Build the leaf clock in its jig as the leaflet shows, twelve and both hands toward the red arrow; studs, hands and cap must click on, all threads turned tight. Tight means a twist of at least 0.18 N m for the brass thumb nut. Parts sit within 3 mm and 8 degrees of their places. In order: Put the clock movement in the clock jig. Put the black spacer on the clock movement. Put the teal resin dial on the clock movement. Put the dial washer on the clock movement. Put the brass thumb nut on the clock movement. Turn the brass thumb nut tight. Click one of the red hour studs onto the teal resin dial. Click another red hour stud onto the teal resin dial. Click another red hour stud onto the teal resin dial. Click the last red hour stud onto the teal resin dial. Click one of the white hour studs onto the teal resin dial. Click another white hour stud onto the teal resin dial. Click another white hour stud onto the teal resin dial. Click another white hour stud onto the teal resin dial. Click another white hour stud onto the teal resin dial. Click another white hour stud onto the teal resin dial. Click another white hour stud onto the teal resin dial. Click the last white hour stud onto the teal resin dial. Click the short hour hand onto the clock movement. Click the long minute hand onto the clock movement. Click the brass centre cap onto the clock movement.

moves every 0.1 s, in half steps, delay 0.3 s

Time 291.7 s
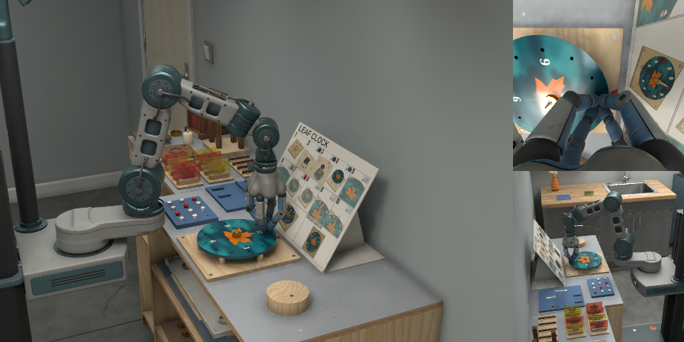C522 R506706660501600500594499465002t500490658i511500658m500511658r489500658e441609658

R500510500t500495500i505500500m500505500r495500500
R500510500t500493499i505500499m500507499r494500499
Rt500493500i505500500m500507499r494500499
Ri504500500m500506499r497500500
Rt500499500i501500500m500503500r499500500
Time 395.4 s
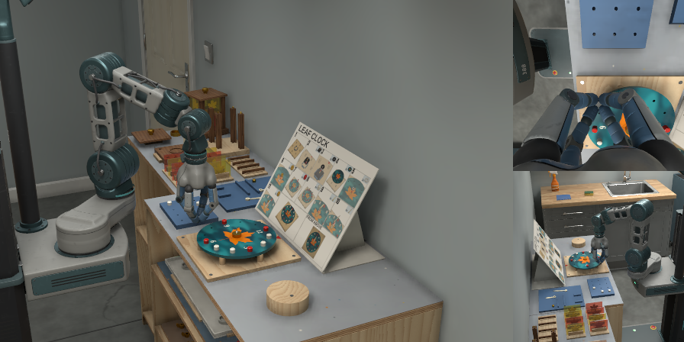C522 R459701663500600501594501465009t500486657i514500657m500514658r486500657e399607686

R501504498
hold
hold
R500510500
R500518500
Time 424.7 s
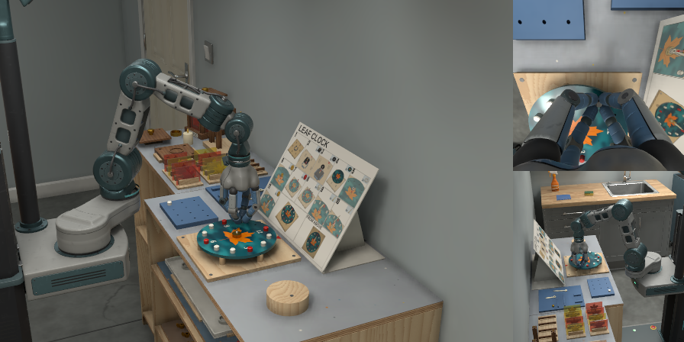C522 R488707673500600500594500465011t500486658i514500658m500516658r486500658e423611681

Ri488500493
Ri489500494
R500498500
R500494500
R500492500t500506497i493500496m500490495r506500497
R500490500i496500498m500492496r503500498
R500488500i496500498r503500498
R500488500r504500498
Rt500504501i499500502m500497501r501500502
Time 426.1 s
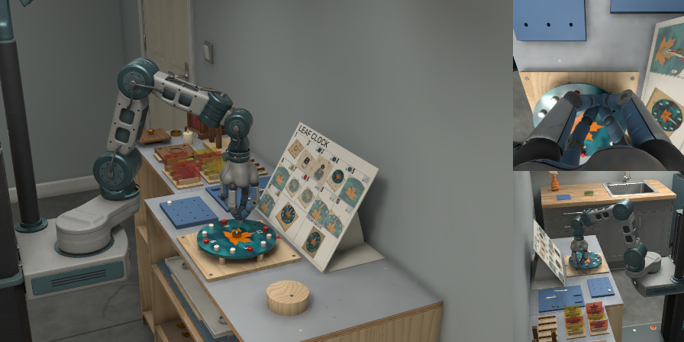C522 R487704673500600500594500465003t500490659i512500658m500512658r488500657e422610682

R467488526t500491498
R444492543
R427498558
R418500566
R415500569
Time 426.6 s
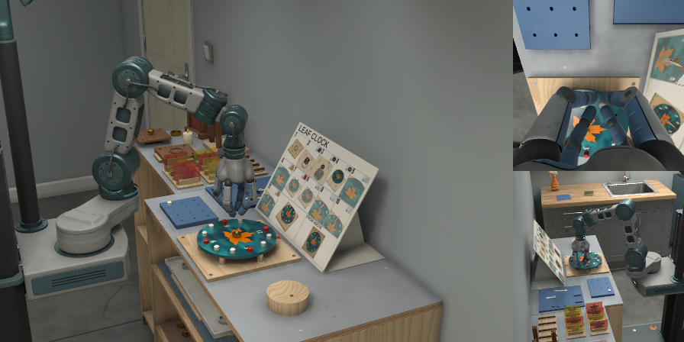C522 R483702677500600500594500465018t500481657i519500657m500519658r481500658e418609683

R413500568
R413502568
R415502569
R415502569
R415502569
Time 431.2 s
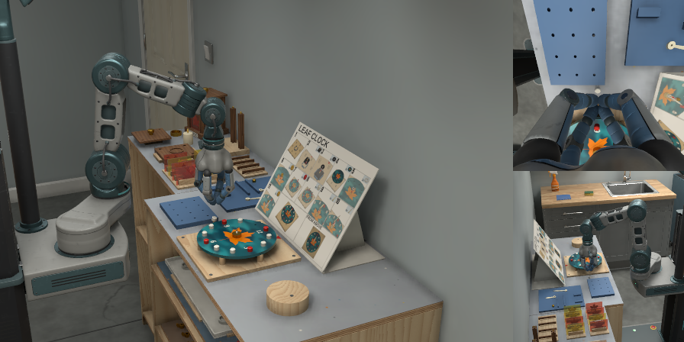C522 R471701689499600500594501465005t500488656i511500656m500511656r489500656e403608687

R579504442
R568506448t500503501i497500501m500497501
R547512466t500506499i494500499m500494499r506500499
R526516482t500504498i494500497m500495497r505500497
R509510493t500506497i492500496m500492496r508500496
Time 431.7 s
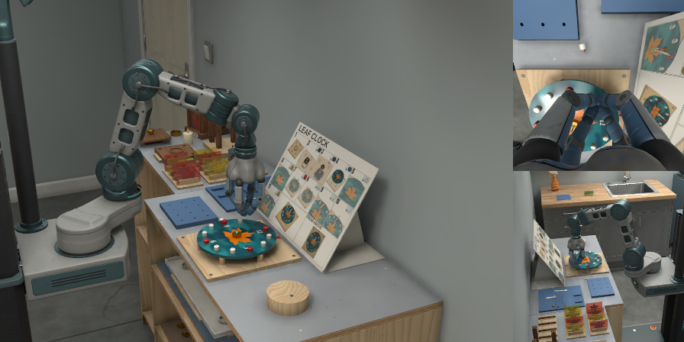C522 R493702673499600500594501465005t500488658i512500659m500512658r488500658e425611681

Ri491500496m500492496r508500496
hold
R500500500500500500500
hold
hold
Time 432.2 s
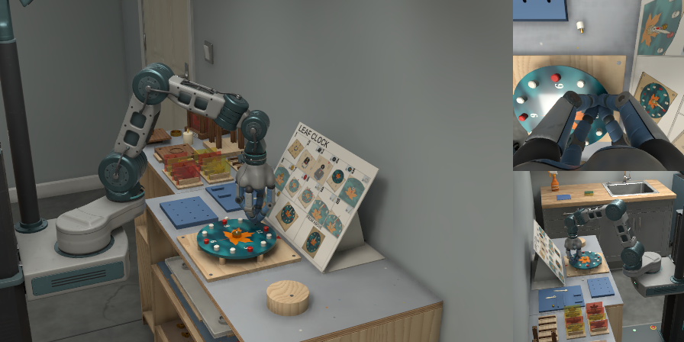C522 R498704669500600500594500465003t500489658i511500659m500511658r489500658e432613678

R489496513500498500500t500504498i493500496m500493497r506500497
R477494528500496500500t500498499i500500498m500500498r500500498
R461494547500494500500t500489500i510500499m500510499r490500499
R452496561500494500500t500484500i515500499m500515499r485500499
R446500565500496500500t500487500
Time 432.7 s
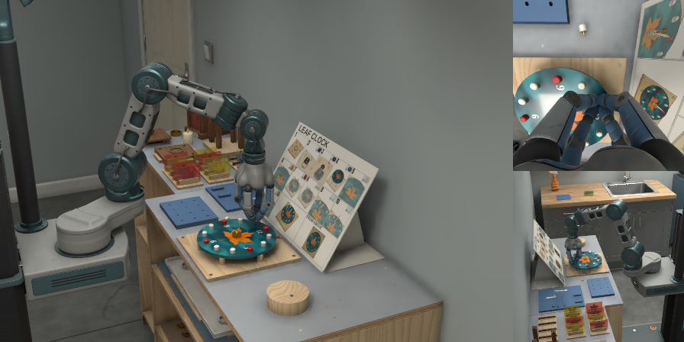C522 R497703671500600500594501466003t500489658i511500659m500511659r489500659e431612679

R447508563500496500500m500509500
R455518554499494502500t500499500m500503500
R468526541m500501500r499500500
R480532525502496501500
R491532514
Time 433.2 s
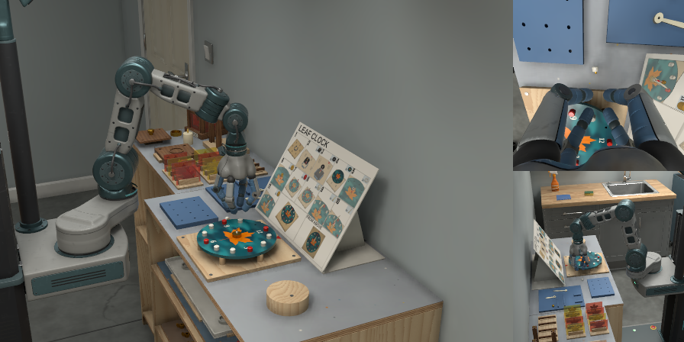C522 R484704686500600500596500470033t500474658i525500658m500525658r475500657e419610685

R496520505500498500500
hold
hold
hold
R502510501500488500500
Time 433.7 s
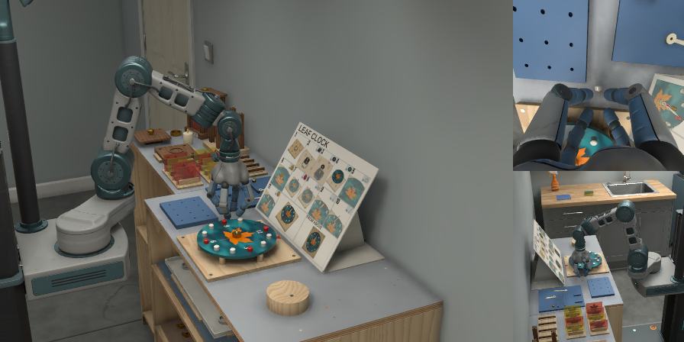C522 R480711691500600500596500473033t500474658i526500658m500526658r474500657e417610687

R502518501500480500500
R502520501501484498500
R502520501
R500520500
R500520500t500502499i498500499m500499499r501500499
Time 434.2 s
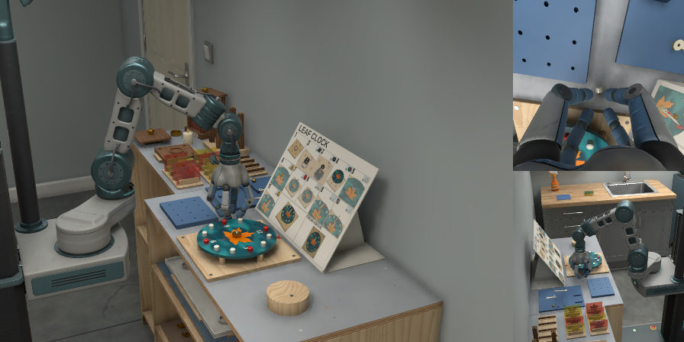C522 R480713692499600500598500481033t500474658i526500658m500526658r474500657e418610687

R499512502t500505498i493500498m500494498r506500498
R497504503t500505500i495500500m500495500r505500500
R497500503
R499498504t500499500i499500500m500501500r499500500
R499500502t500502498i495500498m500496498r503500498
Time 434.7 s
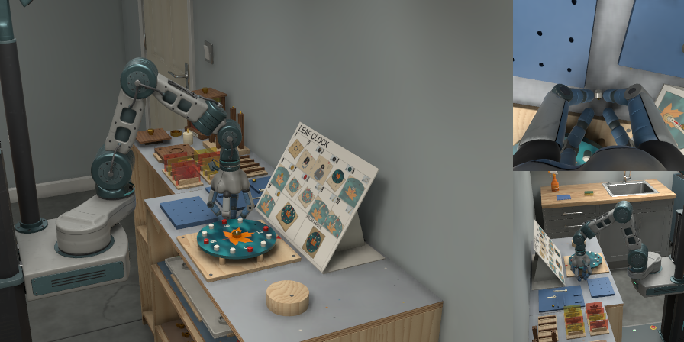C522 R480718692500600500599500483027t500477657i523500657m500523657r477500656e421611687

Rm500497498
Rt500504499i495500498m500495499r505500499
Rm500497499r503500499
hold
hold
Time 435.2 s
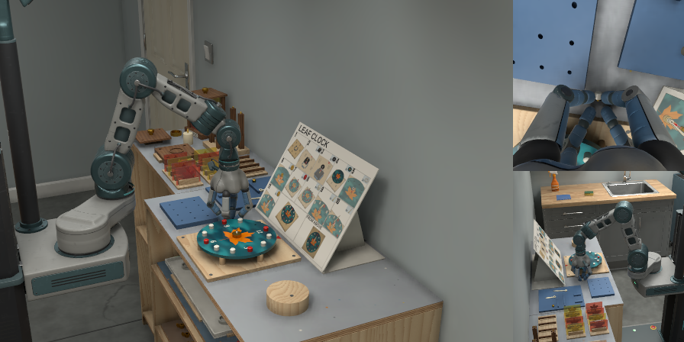C522 R480718692500600500599500483021t500479656i519500657m500519656r481500655e420611688

R500498500m500499500r501500500
R500496500i496500498
R500492500
R500480500499498502500
R501468498499494502500
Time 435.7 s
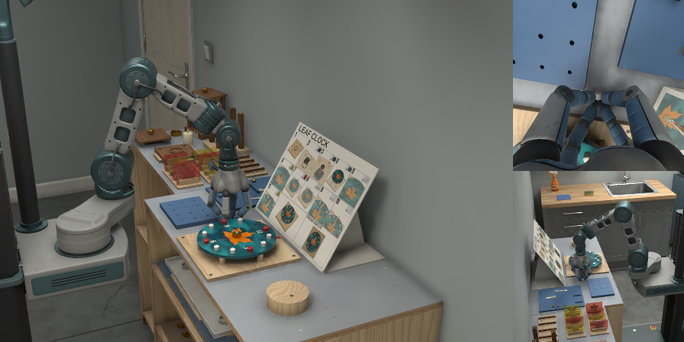C522 R480717692500600500599500483018t500480657i519500656m500516655r483500655e420611688

R503468497500480500500
R504474495500468500500
R504478495500464500500
R505480493500462500500
R508480490500462500500
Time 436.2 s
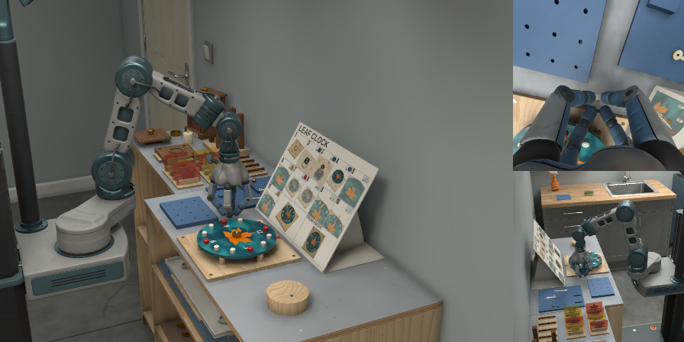C522 R480711692500600500600500494017t500480657i519500656m500516655r484500655e418610687

R511482487500462500500
R511486487500462500500
R512488485500462500500
R513488483499462502500
R514490480499462502500
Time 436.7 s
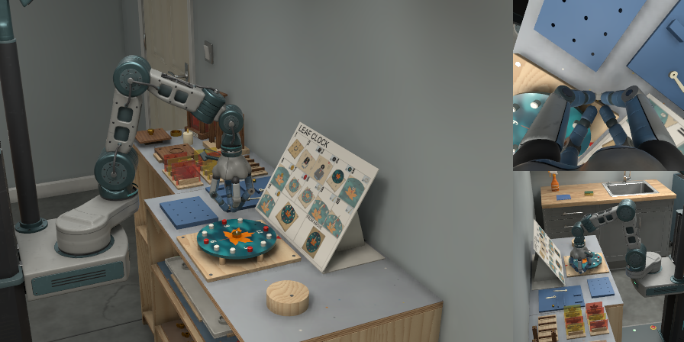C522 R482706689500600500596500529017t500480657i519500656m500516655r484500655e417609686

R516494480500462500500
R516496480500464500500
R516496480500464500500e511504498
R516496480500462500500t500504499i497500499
R516498480500462500500
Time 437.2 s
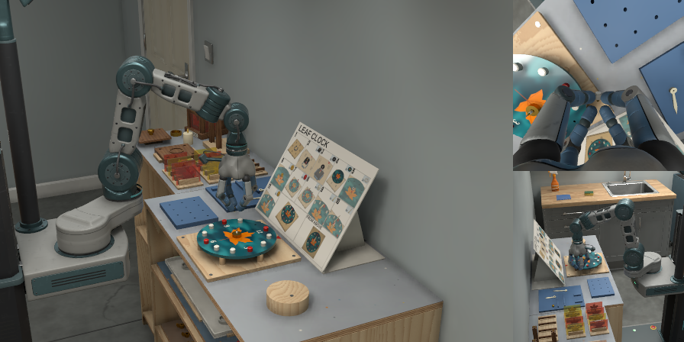C522 R485703685500600500582500558017t500480657i519500656m500516655r484500655e419609683

R517500478500462500500
R517500478500462500500
R516500480500462500500
R516500480500462500500
R517502478501464498500
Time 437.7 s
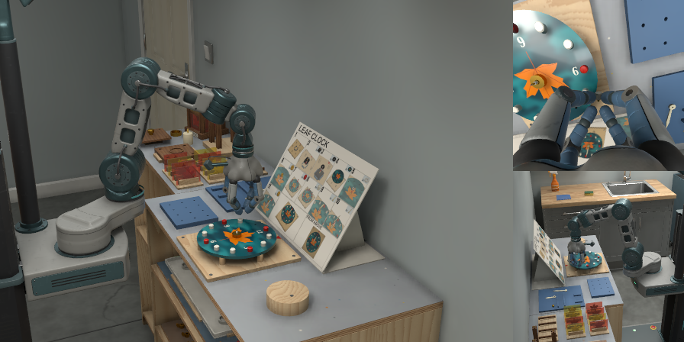C522 R490703679500600500554500584016t500481657i519500657m500516655r484500655e423610682

R516500480501462498500
R514500480500462500500
R516502480500462500500
R515502482500462500500
R513502483498462499500
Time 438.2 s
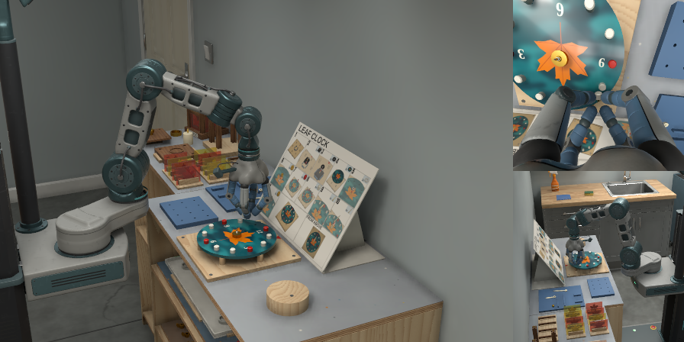C522 R494703674500600500520500598016t500481657i519500657m500516655r484500655e427610679

R510504485498466499500
R508510490500476500500
R507516494500486500500
hold
hold
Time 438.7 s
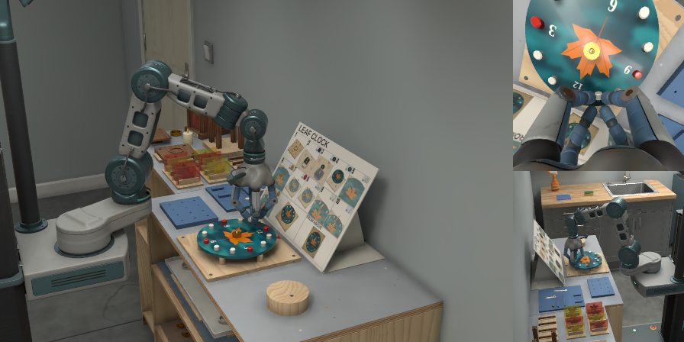C522 R498704669500600500487500599016t500481657i519500657m500516655r484500655e431611676

R498500499501500498500
hold
R500500500500500500500
hold
R502504501
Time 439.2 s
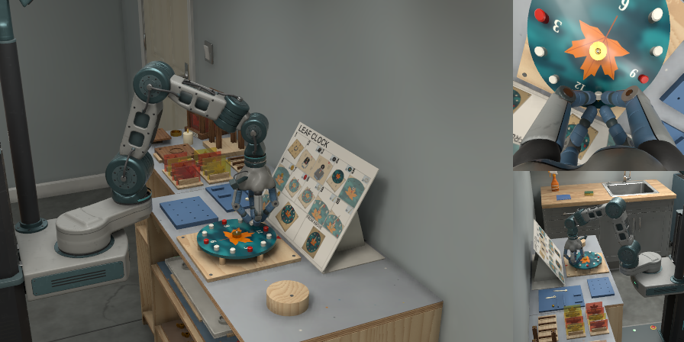C522 R498706669500600500483500599016t500481657i519500657m500516655r484500655e433611675

R501508503t500502499i497501499
R501506503t500501500i499500500
Rt500499500i501500500m500501500r499500500
Rt500497500i503500500m500504500r496500500
Rt500495499i505500499m500506500r495500500
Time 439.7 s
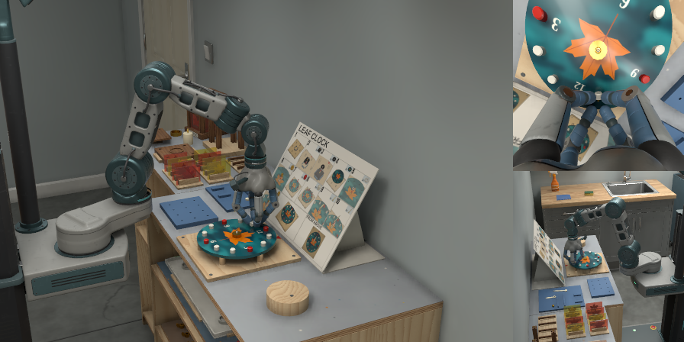C522 R499707669500600500483500599016t500481657i519500657m500516655r484500655e433611676

Rm500505500r496500500
Rt500497500i503500500m500504501r497500501
Rt500498501i502500501m500504502r496500502
Rm500504502r496500502
Ri501500501r496500502
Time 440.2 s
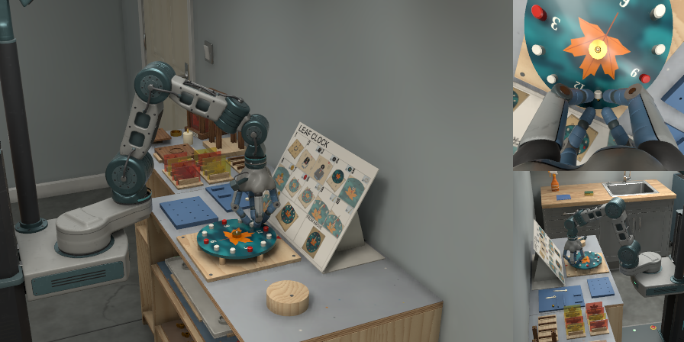C522 R499707669500600500483500599026t500476656i524500656m500521655r479500655e433611676

R500498500m500503501r497500501
R500492500
R501486498t500501500i499500500m500500501r500500501
R496484494500506500500t500503499i495500498m500495498r505500498
R493484491500514500500t500503500i497500500m500497500r503500500
R493488491500526500500t500503499i495500498m500495498r505500498
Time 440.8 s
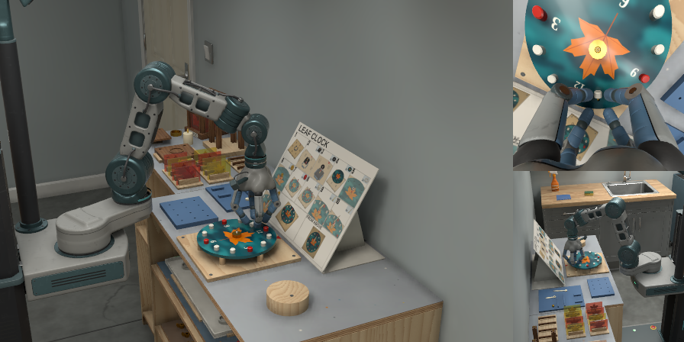C522 R499706669500600500483500599032t500474658i526500658m500525657r475500657e433611676

R496494492500534500500t500501501i499500501m500500501r500500501
R498496495502538501500t500502499i497500499m500497499r503500499
R497496497502538501500t500499501i502500501m500502501r498500501
R497496497499538502500t500500501i501500500m500501500r499500500
R497496497499538502500t500499501i501500501m500501501r499500501
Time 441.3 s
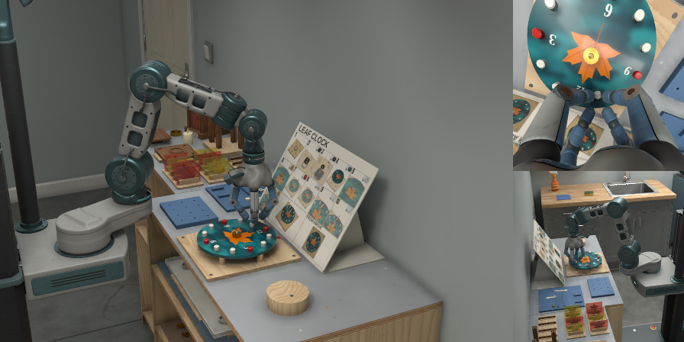C522 R497703667500600500500500600025t500477657i522500656m500522657r478500656e431610675

R499498497500538500500
R499496497500538500500
R499496497500538500500
R499498497500536500500
R499500497500522500500
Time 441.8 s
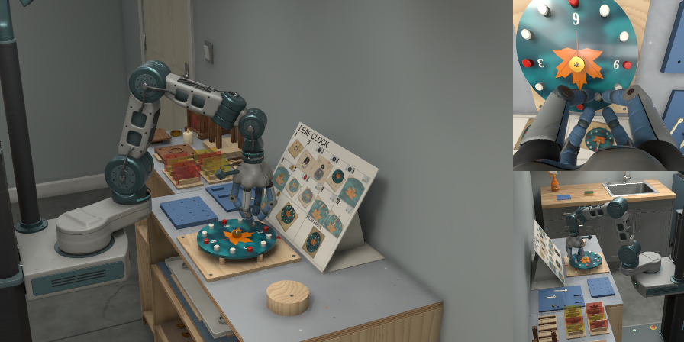C522 R497702667500600500536500593026t500477658i522500657m500523657r478500657e430610675

R500500500500508500500
R500500500
hold
R500502500
R502510501
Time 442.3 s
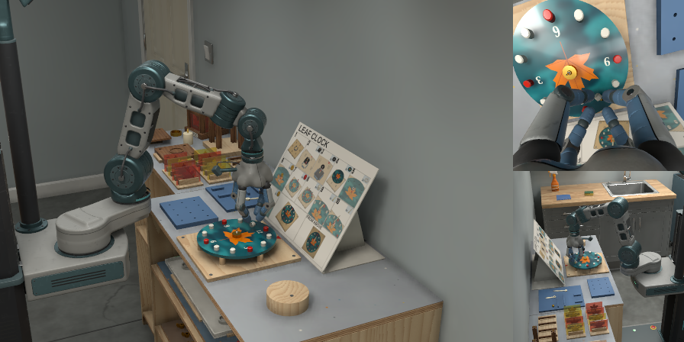C522 R496701666500600500557500582026t500477658i522500658m500522658r478500658e430610676

R503520503
R503524503
R501524503
R501514503
R501504503
R503500503
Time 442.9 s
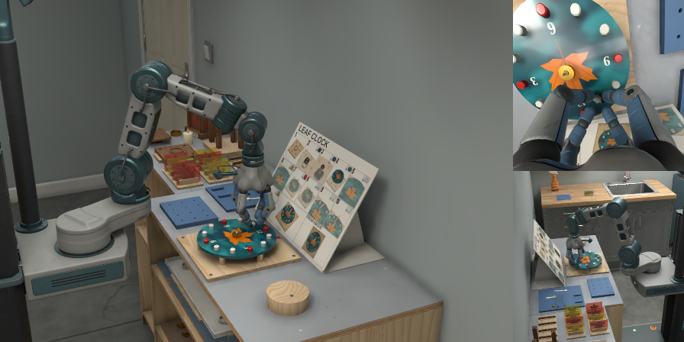C522 R497705667500600500557500582026t500477658i522500658m500522658r478500658e431611676

R503500503
hold
hold
hold
hold
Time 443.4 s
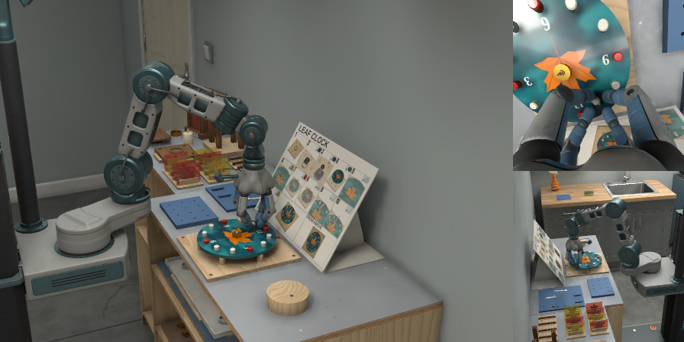C522 R498707667500600500557500582026t500477658i522500658m500522658r478500658e433611676

R500500500
R501500503
hold
R500500500
R499498497
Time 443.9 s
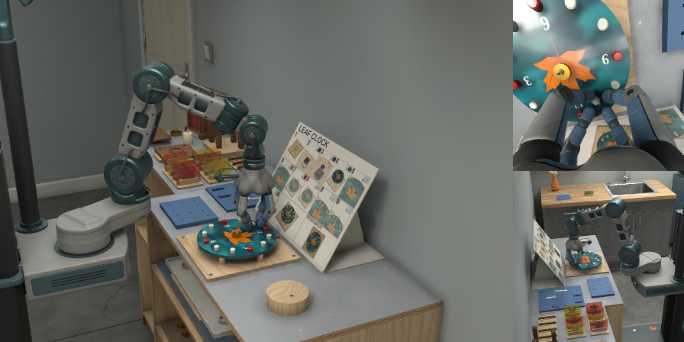C522 R498707667500600500557500582026t500477658i522500658m500522658r478500658e433611676

R498496495
R497486497
R500478500
R508480512
R515490523
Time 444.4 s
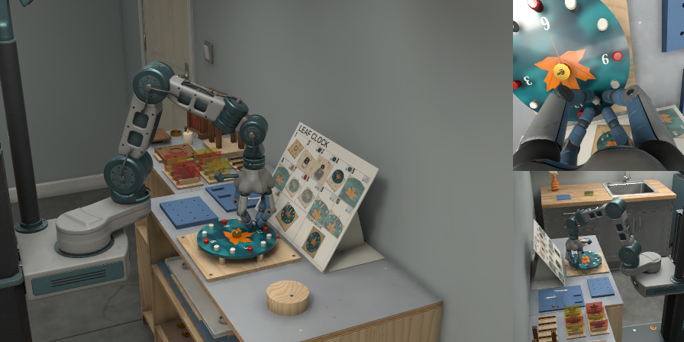C522 R498706667500600500557500582026t500477658i522500658m500522658r478500658e432611676

R515502523
R509508516e508508512
R506506507
R501504503
R501504503
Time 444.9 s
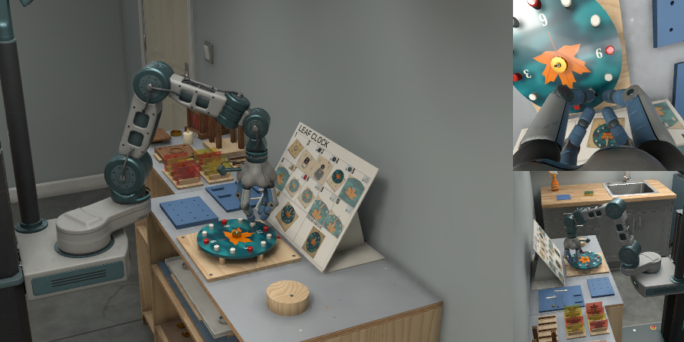C522 R500703671500600500557500582026t500477658i522500658m500522658r478500658e433611677

R503504503
R504504506t500499500
R502504505
R502502505
Rt500498501
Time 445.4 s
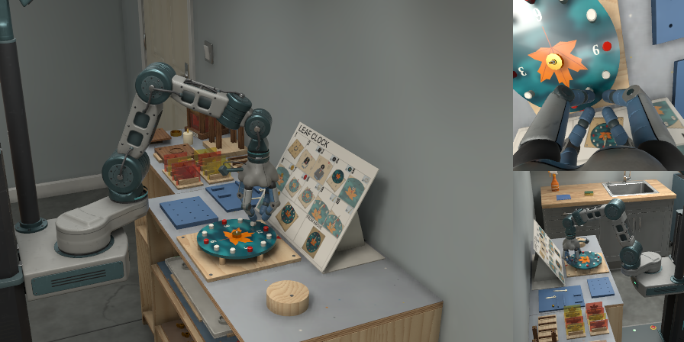C522 R501704672500600500557500582025t500478657i522500658m500522658r478500658e434612678

R503502503t500498501
R503502503
R504502506
R504502506
R503502503
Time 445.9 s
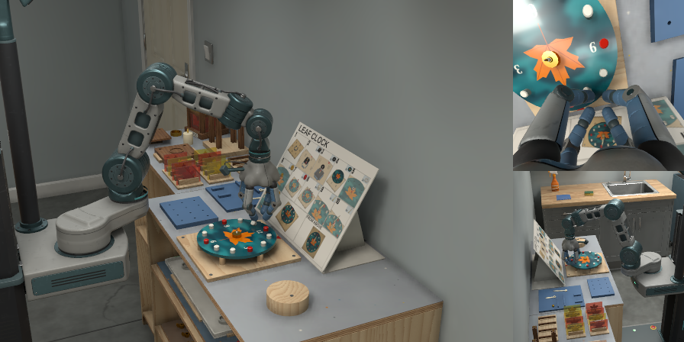C522 R501704673500600500557500582026t500478657i522500658m500522658r478500658e434612678

R503500503t500501500
R504502506
R504502506
R504496506
R501490503
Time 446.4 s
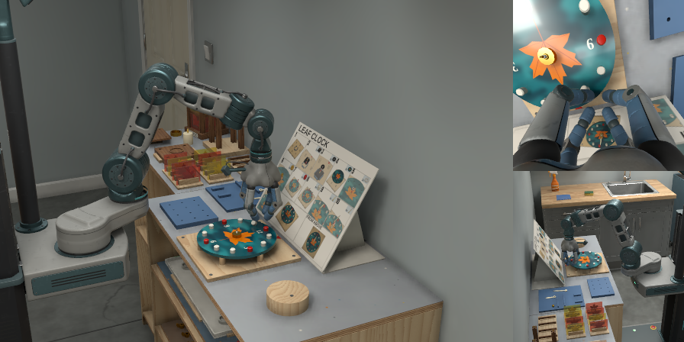C522 R502705675500600500557500582027t500477658i522500658m500522658r478500658e435613678

R494484493
R488482481
R479488469
R475496465
R483500477
